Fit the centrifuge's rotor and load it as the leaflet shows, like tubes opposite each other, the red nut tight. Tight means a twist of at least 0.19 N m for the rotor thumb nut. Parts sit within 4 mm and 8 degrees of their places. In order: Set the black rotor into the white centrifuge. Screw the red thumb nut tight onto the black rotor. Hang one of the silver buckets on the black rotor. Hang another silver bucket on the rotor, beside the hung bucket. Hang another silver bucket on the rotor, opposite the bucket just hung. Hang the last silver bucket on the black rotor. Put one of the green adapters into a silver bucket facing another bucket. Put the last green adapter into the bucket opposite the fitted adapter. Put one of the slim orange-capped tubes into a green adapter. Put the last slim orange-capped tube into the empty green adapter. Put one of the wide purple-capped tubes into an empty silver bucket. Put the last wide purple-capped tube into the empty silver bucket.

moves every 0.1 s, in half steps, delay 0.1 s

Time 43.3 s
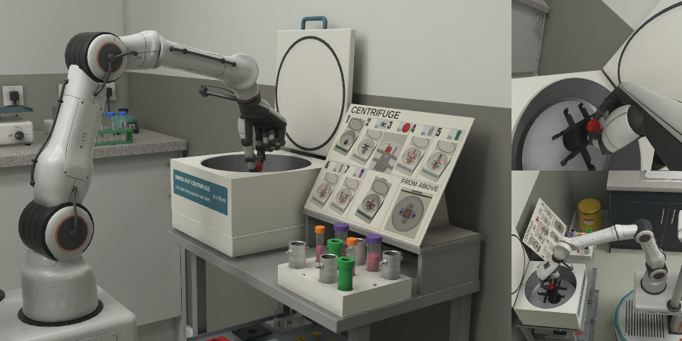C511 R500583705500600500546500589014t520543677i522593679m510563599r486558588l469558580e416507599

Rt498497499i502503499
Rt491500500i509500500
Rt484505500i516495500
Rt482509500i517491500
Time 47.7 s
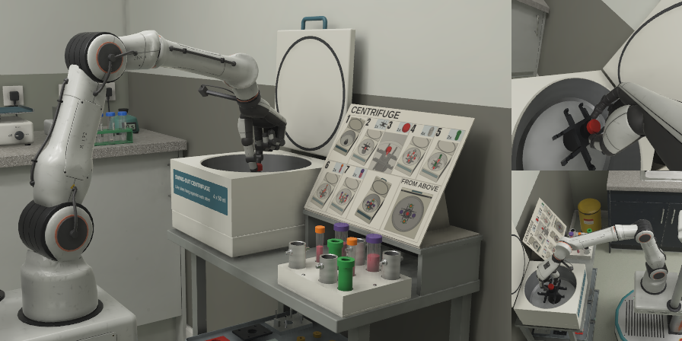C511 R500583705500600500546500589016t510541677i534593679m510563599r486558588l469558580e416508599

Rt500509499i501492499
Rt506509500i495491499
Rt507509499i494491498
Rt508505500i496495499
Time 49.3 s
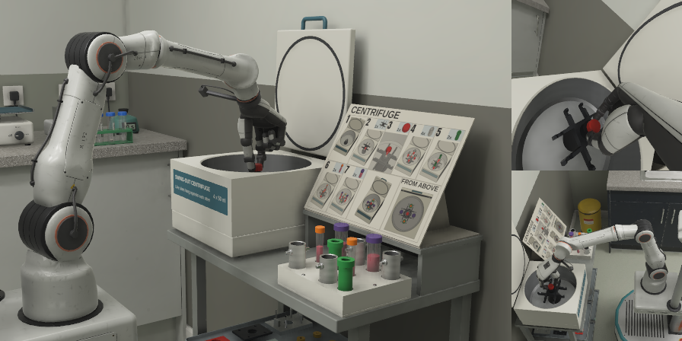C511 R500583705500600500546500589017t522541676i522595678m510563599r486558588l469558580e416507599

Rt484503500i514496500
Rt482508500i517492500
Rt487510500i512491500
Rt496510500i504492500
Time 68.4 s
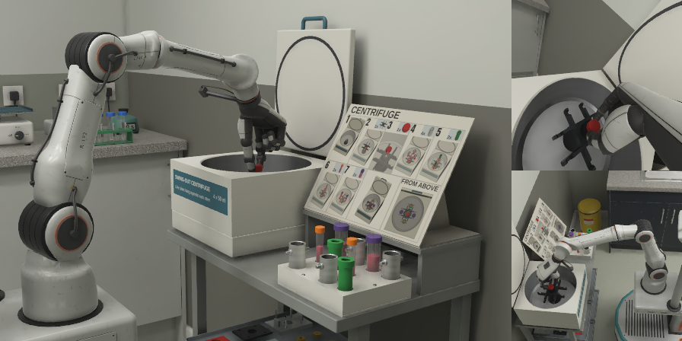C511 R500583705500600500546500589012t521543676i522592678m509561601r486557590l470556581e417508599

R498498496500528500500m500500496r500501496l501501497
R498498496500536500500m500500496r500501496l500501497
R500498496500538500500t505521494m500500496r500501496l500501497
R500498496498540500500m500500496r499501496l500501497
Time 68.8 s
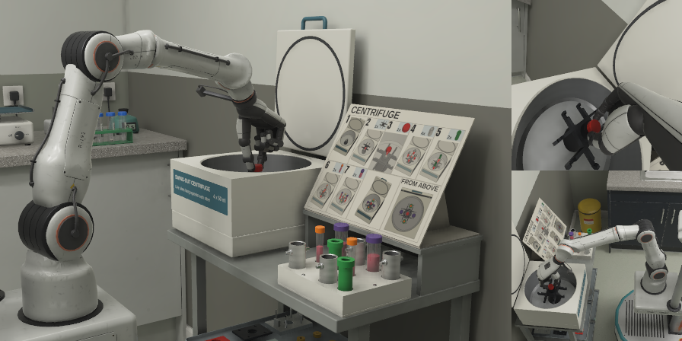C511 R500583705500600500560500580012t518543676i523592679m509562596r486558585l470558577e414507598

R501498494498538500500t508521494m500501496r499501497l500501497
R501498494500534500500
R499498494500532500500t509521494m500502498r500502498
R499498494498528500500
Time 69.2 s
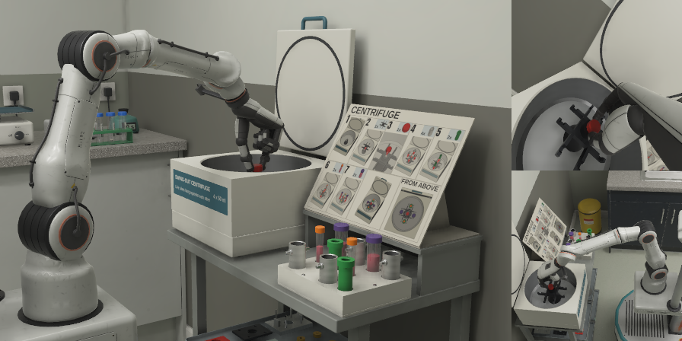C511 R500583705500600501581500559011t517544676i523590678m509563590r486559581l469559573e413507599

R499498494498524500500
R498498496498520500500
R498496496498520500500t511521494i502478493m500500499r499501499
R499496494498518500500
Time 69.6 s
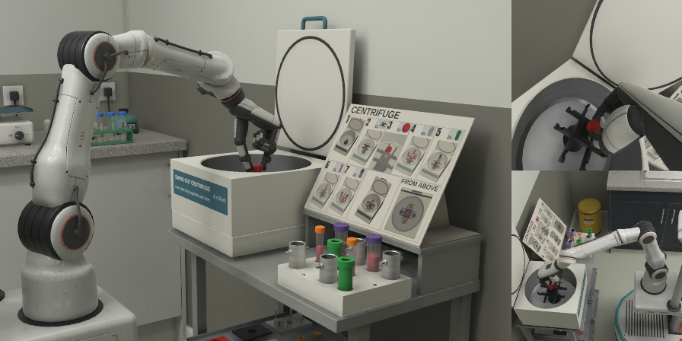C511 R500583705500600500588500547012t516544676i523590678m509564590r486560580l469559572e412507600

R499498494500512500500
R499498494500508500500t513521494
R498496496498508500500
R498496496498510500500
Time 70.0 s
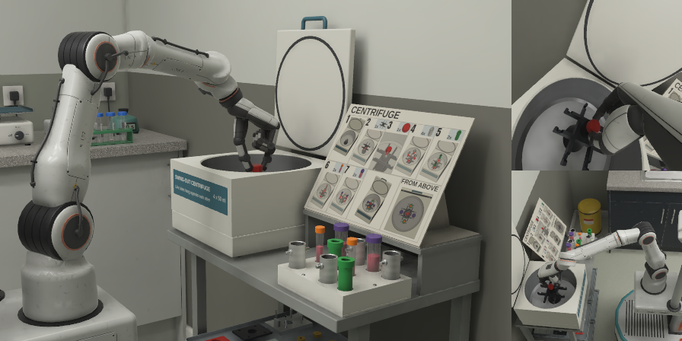C511 R500583705500600500592500539012t518544676i523590678m509564589r485561579l469559572e413507602

R498496496500510500500
R499496494500508502500
R499496494500508502500
R499496494500510500500
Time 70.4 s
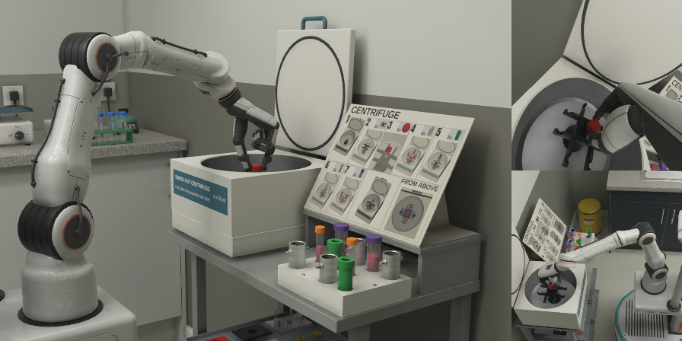C511 R500583705500600500593500536012t521544676i523590678m509564589r485561579l469559572e413508602

R499496494500510500500
R499496494500510500500
R499496494500510500500
R499496494500512500500
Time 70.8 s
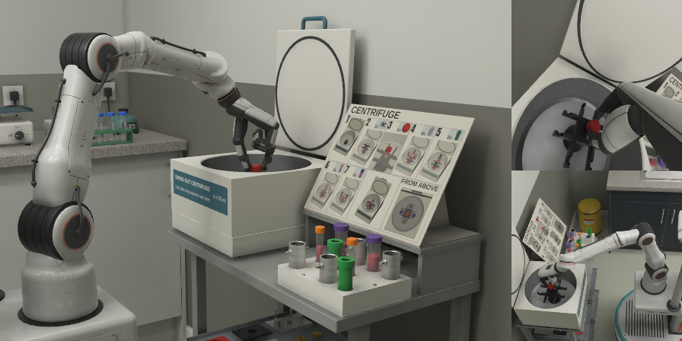C511 R500583705500600500595499531012t521543676i523590678m509564589r485561579l469559572e413508603

R499496494498518502500
R499496494498522502500
R499496494500522500500
R499496494500518500500t511522493
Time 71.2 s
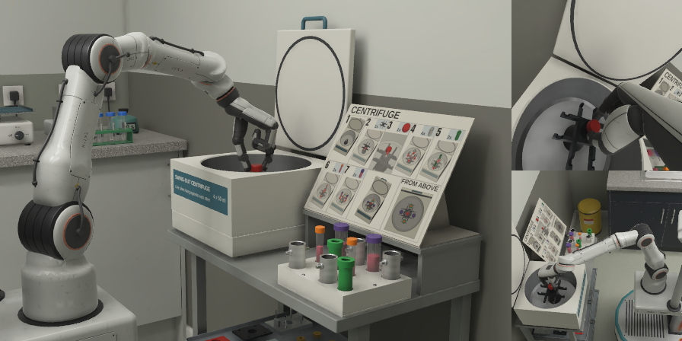C511 R500583705500600500598500521012t520543676i523590678m509564589r485561579l469559572e413508605

R498498496500498500500
hold
hold
hold
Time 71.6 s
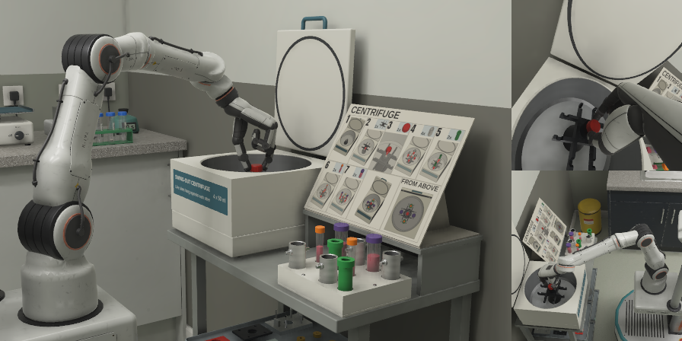C511 R500583705501600500598499520012t520543676i523590678m509564589r485561579l469559572e413508605

Rt512522493
Rt510518495i501483495
Rt504507499i500493499
Rt500499500i500501500
Rt500499500i500501500
R500498498t500498500i500501500
Rt500498500i500501500
Rt501495500i500504500m500499502r500499501l500499501
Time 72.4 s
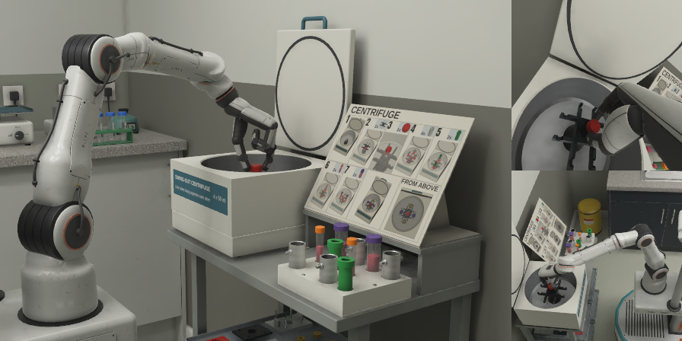C511 R500583705501600500598499519016t519541676i523593679m509564589r485561579l469559572e413509605

Rt502495500i500505499m500499508r500500505l501498505
Ri499504499m500499508r500498505l500498504
Rm500500509r500498509l501498508
R498496496i499500500m500500503l500500505
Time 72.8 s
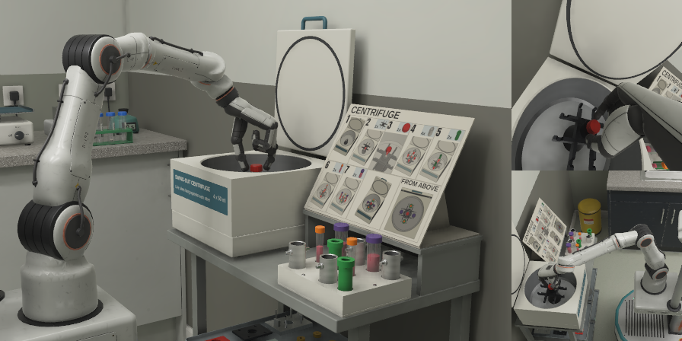C511 R500583705501600500598499519023t521536676i522598678m509562597r486559585l469557577e413509605

R498486496m500500503r500499507l501500504
R498470496m500500503r500500503l501500502
R501448490r500500503l501500502
R504436480500498500500m500500503l501499502
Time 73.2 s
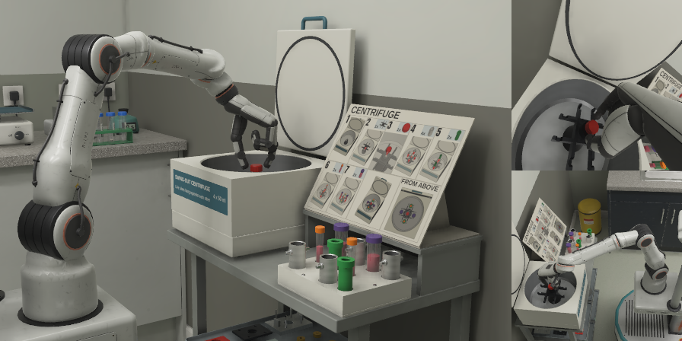C511 R500580705500600500598499519023t521535676i522598678m509562601r486557592l469556582e413508605

R506444464500490500500m499500503
R507464450500480500500
R511482435500472500500m500500502
R514494423498466498500t501499500i500501500
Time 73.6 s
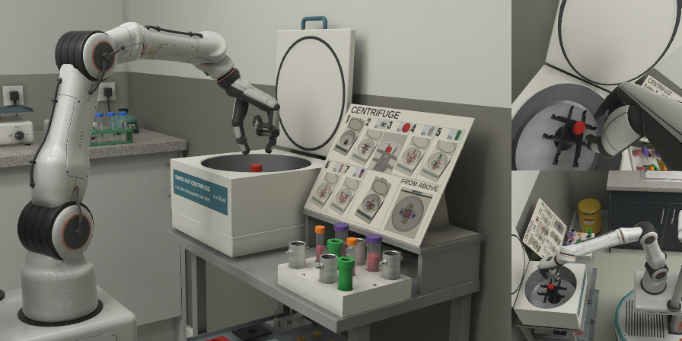C511 R501570699501600500596499526023t521535676i522598678m509562604r486557594l470556584e411506599

R514502415498464498500
R515504409500462498500t500499500
R517504405500462500500
R517506407498464500500
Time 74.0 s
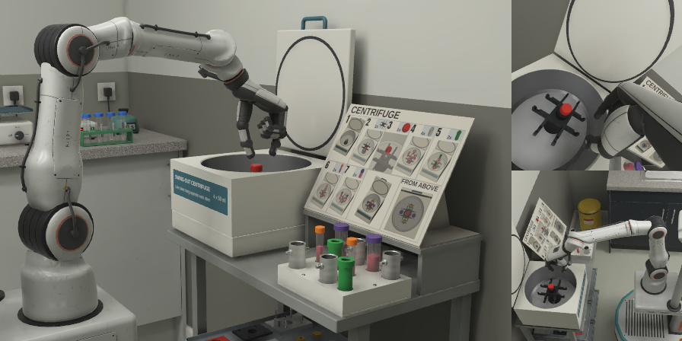C511 R505570681502600499586499551025t521534676i522599678m509562605r486557594l470556584e404504586

R517508409498464498500
R517510409498462498500
R517510409498462500500
R519514409498462500500
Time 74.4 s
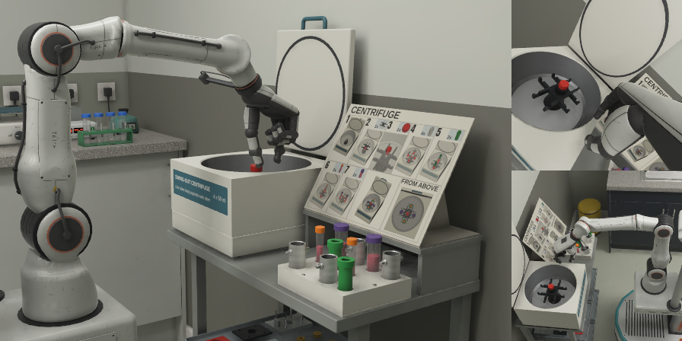C511 R509572659504600499565498576025t521534676i522599678m509562605r486557594l470556584e398503579

R519514411498464500500
R519518411498462500500
R519520411496462500500
R521522410496462500500
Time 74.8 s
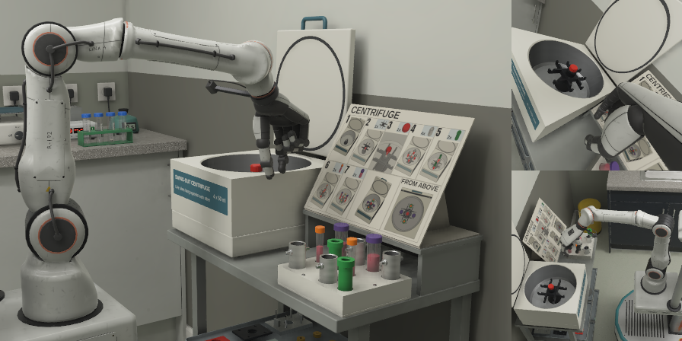C511 R513575642505600500545497589025t521534676i522599678m509562605r486557594l470556584e399503579

R521522412496462502500
R523522412496462502500
R523524410496462502500
R521526414496464502500
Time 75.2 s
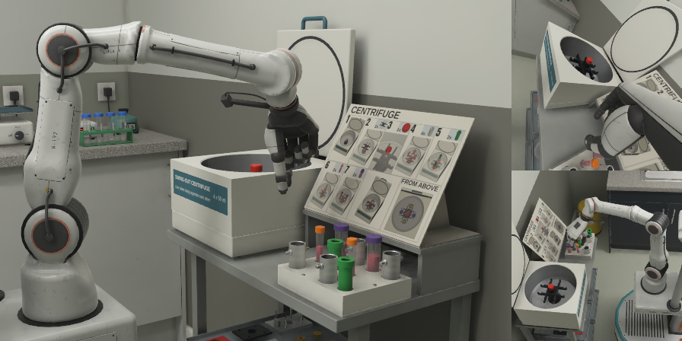C511 R517579622507600501518498598025t521534676i522599678m509562605r486557594l470556584e409504580

R518528423496464502500
R514530439496466502500
R511544455496478502500
R507560471
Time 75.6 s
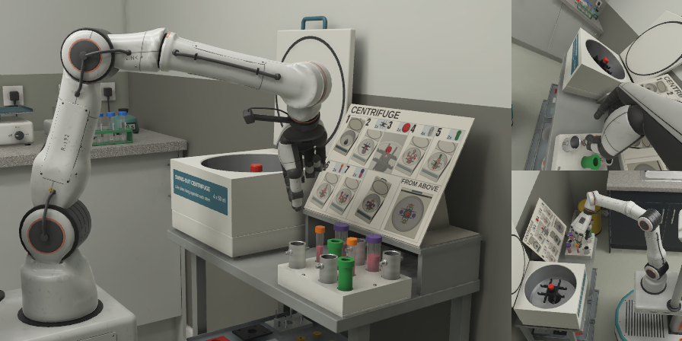C511 R521585606508600502492498600025t521534676i522599678m509562605r486557594l470556584e421506578

R502556484
R498538496
R498520500
R498510500
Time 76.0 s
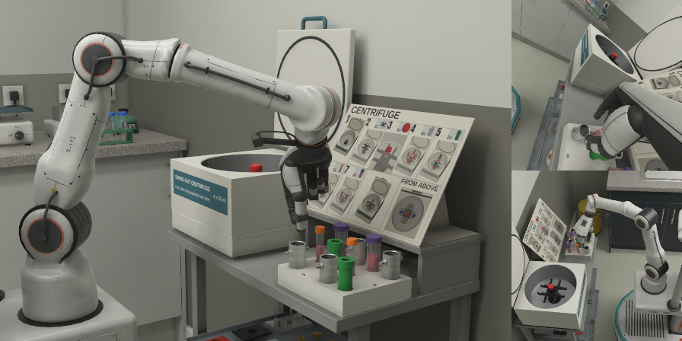C511 R522596602507600501488499599025t521534676i522599678m509562605r486557594l470556584e426508577

R498504500
hold
hold
hold
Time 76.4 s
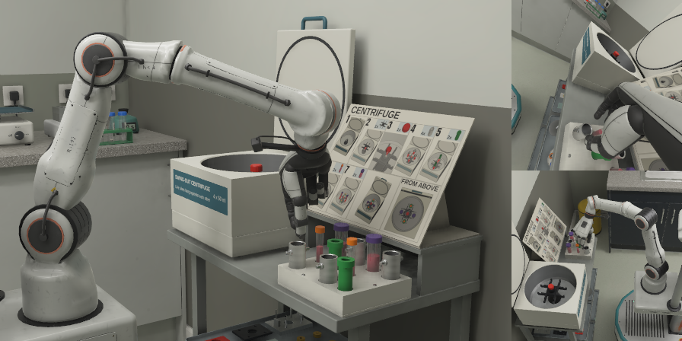C511 R522598602507600501488500599025t521534676i522599678m509562605r486557594l470556584e426508577

hold
hold
R498500502
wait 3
R500508500
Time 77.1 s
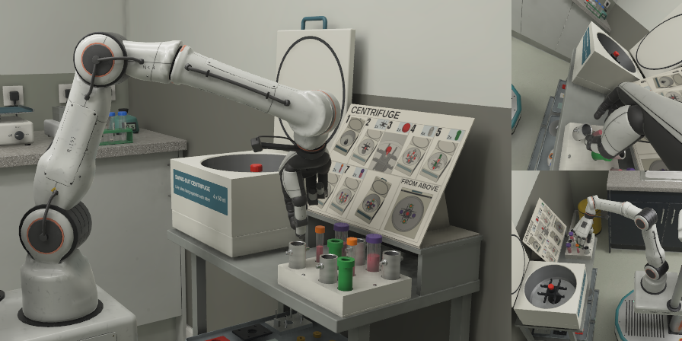C511 R522598602507600501488500599025t521534676i522599678m509562605r486557594l470556584e426508577

R500518500
R500530500
R498536500t500502500i499498500
R498534500t500505500i499496500
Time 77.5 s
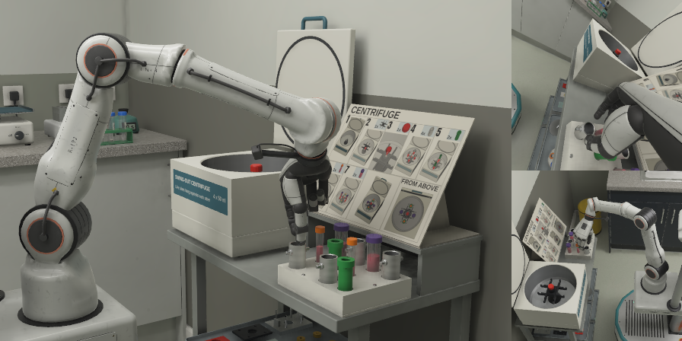C511 R522603602507600501488500599025t521534676i522599678m509562605r486557594l470556584e427508577

R498522500i500496500
R498510500t500504500i500495500
Rt500503500i500495500
Rt500498500i500495500
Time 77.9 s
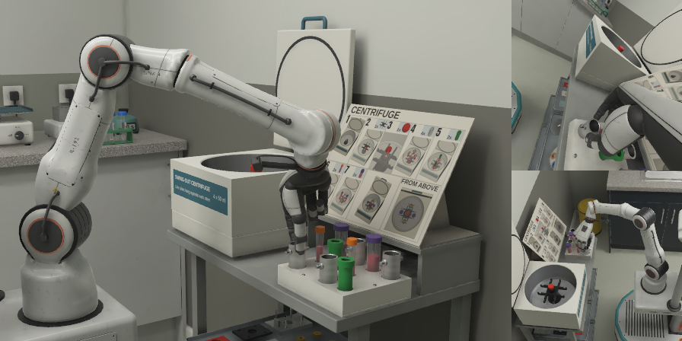C511 R522607602507600501488500599018t521539676i521595678m509562605r486557594l470556584e429509577

Rt500502499i500497499r500500499
Rt501508498i501494498m500500497r500500496l500500498
Rt501514497i501490497m500499495l501500496
R500496500m500500495r500500496l501501496
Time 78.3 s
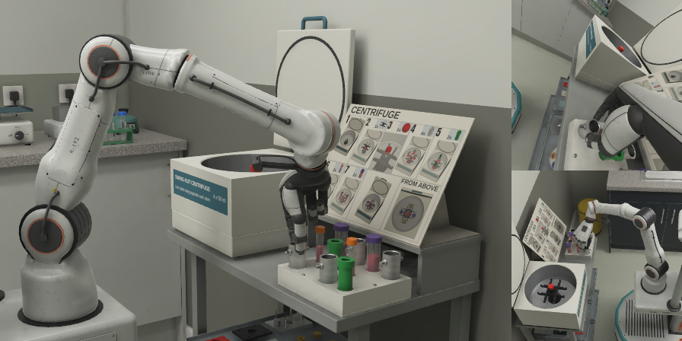C511 R522607602507600501488500599016t522540676i522593678m509562602r486557591l470556582e429509577

R498484500i502489497m500500495r500500496l501501496
R498468500m500500496r500501496l501501496
R498442500m500500496r500501496
R498422504m500500496r500501496l500501497
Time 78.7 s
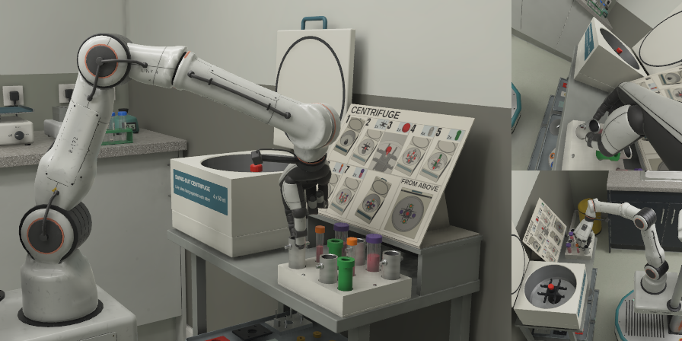C511 R522603602507600501488500599016t522540676i522592678m509562597r486558586l470557578e428508577

R494408518m500500496r500501496l500501497
R488404535m500500496r500501496l500501497
R480412556m500501496l500501497
R475422574r499502498l500501498
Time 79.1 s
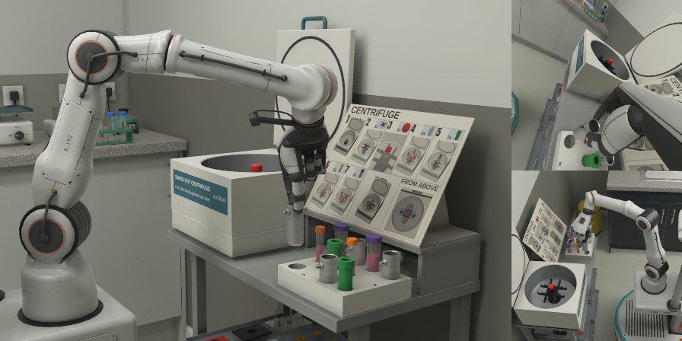C511 R521583607507600501488500599016t522540676i522592678m509562592r486559582l469558574e422507578

R474434584500502502500m500502498l500501499
R473436586
R473438586r500501499
R473438588502502498500
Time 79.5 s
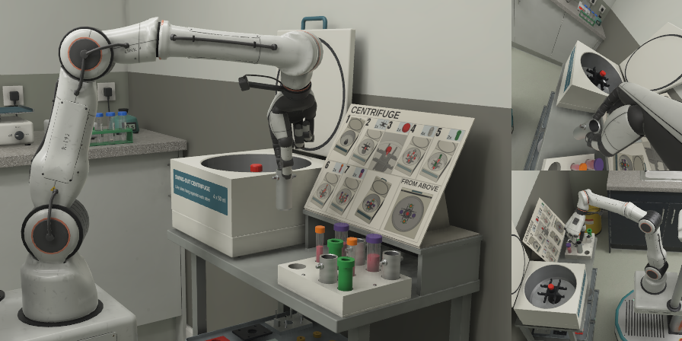C511 R515569626506600500489501599017t522540676i522592678m509564589r486560580l469559572e417505581

R471442592
R471448594
R472454596
R472460598502502500500
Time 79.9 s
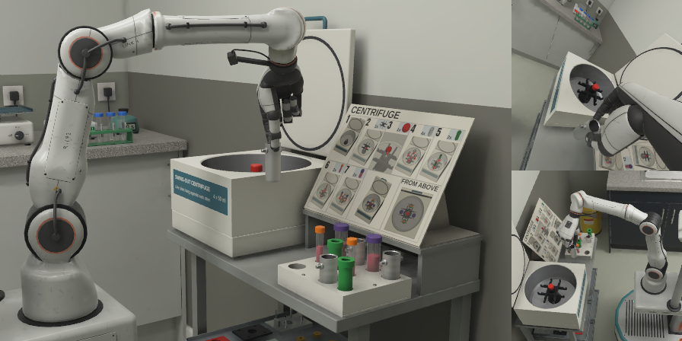C511 R510557646507600499490501600017t522540676i522592678m509564589r486561580l469559572e415505584

R472468602
R472476604
R473484606
R474490604504502498500
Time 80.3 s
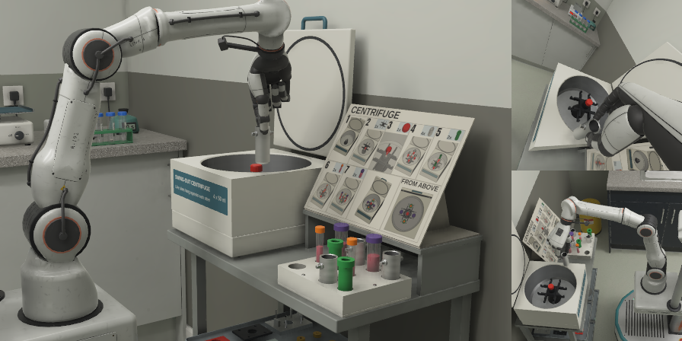C511 R504551669507600498491502600017t522540676i522592678m509564589r486561580l469559572e417506589

R473498606
R474504604
R475508608
R475508606504502498500
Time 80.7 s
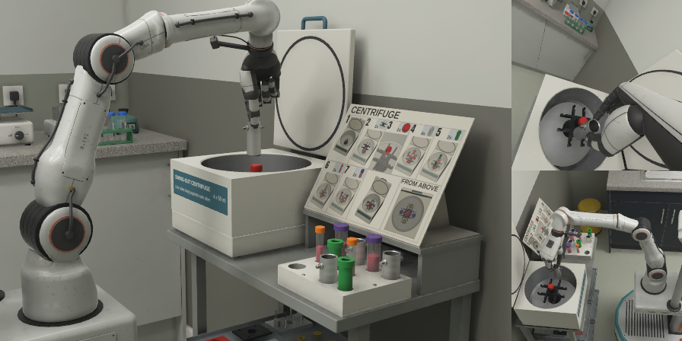C511 R498551692507600499492502600017t522540676i522592678m509564589r486561580l469559572e421508597

R476510604
R476516600504502500500
R484534577
R489550549
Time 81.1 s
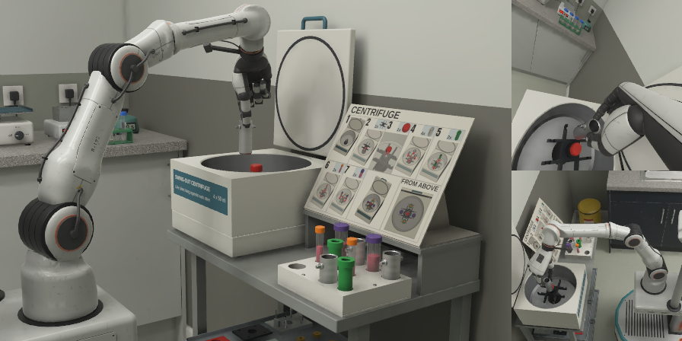C511 R493554715506600499494502600017t522540676i522592678m509564589r486561580l469559572e426513608

R496548522
R499536506
R502520496
R502510496
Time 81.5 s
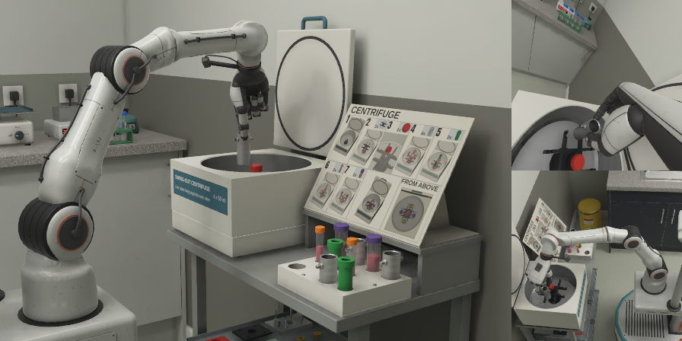C511 R492563720506600500494501600017t522540676i522592678m509564589r486561580l469559572e426514611

R502504496
R500502496
hold
hold
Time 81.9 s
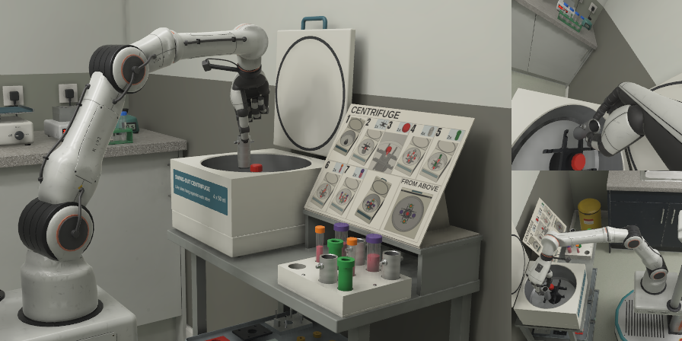C511 R492565720506600500494500600017t522540676i522592678m509564589r486561580l469559572e426514610

hold
Rt502512497
hold
R500496496
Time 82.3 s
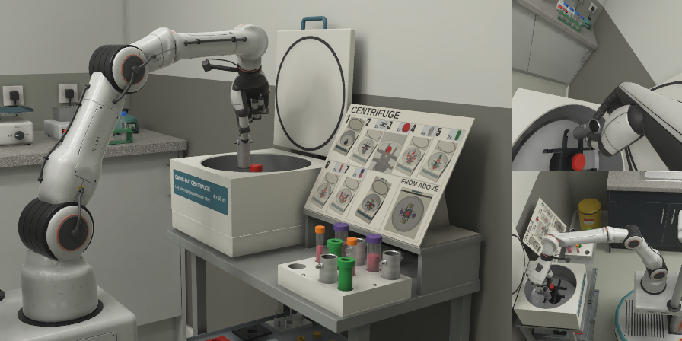C511 R492565720506600500494500600017t522540676i522592678m509564589r486561580l469559572e426514610

hold
hold
R498498496
hold
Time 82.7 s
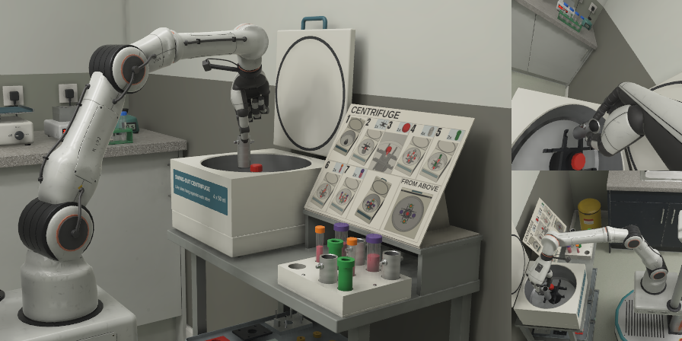C511 R492565720506600500494500600017t523540676i522593678m509564589r486561580l469559572e426514610

R500498496
R500508498500498500500
R500520498
R500534498500498500500
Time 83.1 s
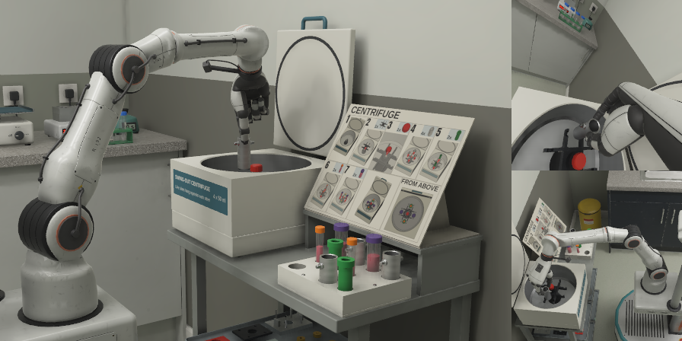C511 R492567720506600500493500600017t523540676i522593678m509564589r486561580l469559572e426514610

R498542498
R498554498
R498562498
R500564496
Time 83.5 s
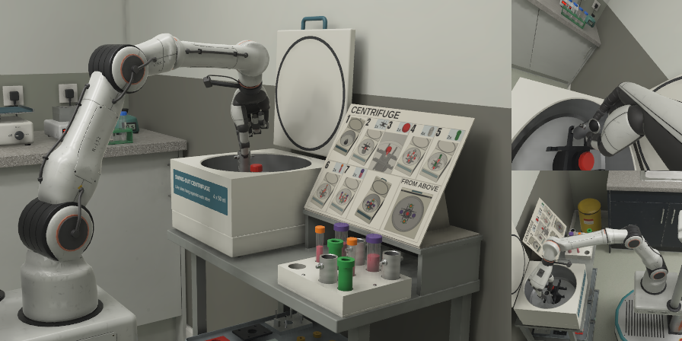C511 R492579720506600500492501600017t523540676i522593678m509564589r486561580l469559572e425514610

R500558496t500511498
R500544498
R498530498
R498518498
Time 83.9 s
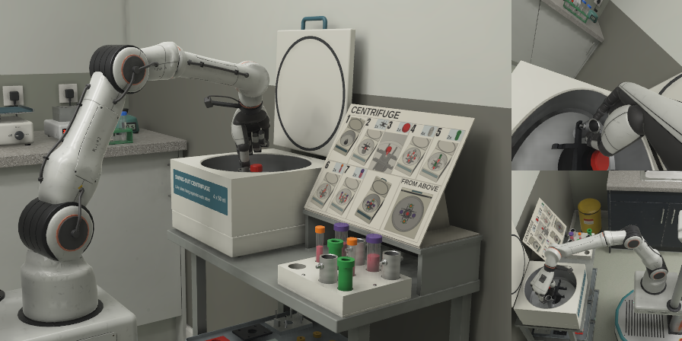C511 R493589720506600500492501600017t523540676i522593678m509564589r486561580l469559572e426514610

R498510496500498500500
R498504496500494500500
R497500494500494500500
R497498494500496500500
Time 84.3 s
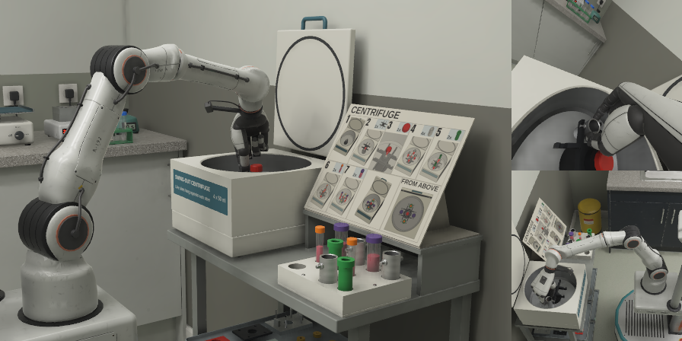C511 R492592720506600500489500599017t522540676i522593678m509564589r486561580l469559572e426514611

R496496496502496500500
hold
R498496496500498500500
hold
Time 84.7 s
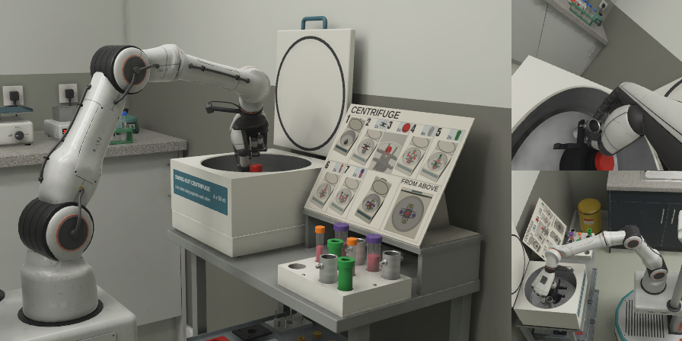C511 R492592719506600501487500599017t522540676i522593678m509564589r486561580l469559572e426514610

hold
R500498498t500509498i500492498
Rt500503499i500497499
Rt500499500i500501500
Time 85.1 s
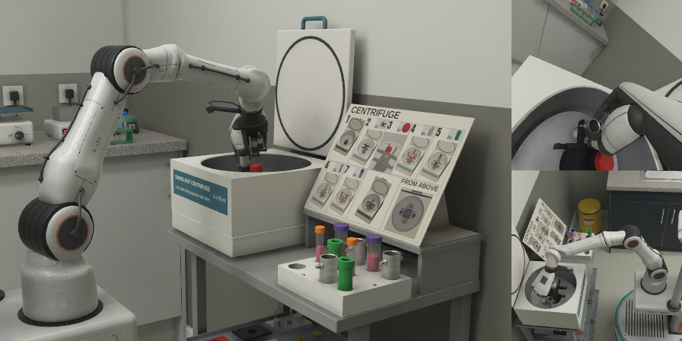C511 R492592719506600501486500599017t522540676i521593678m509564589r486561580l469559572e426514611

Rt500499500i501501500
R500494496t500499500
R500484496
R500470496
R498448496
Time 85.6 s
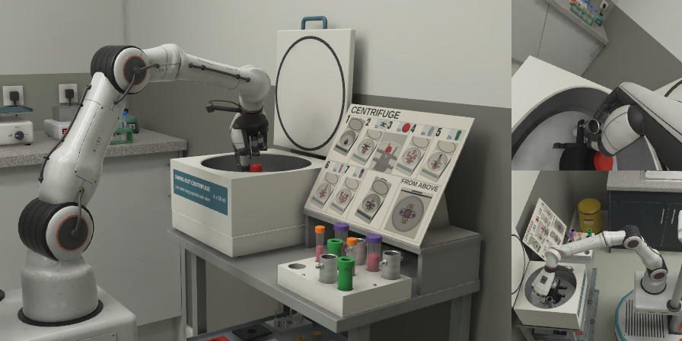C511 R492591719507600501486500599020t522538676i522595678m509564589r486561580l469559572e426514610

R501430490t500498500m500499505r500498503l500499502
R509424467i499501500m500498510r500495505l501497507
R518432441500502500500m500497511r500498509l501498505
R526452418500502498500m499499508r500499506l502497505
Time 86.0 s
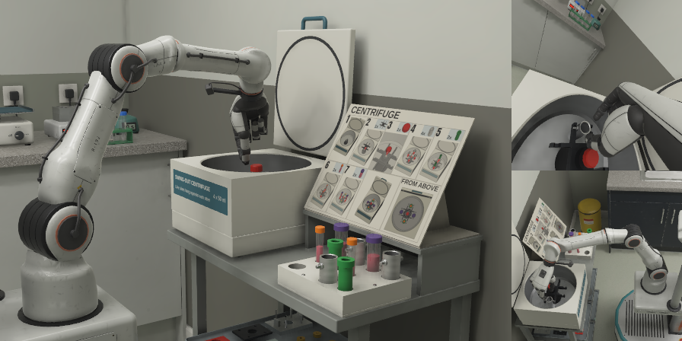C511 R493578716507600501487500599020t522537676i522595678m510563595r486558583l469558575e425513608

R530478402t500498500i500503500m499500506r500499504l501498504
R532494399r500500503l501498504
R532498397498502500500t500498500m500501503r500500503
R532500397498502498500r500500503l500500502
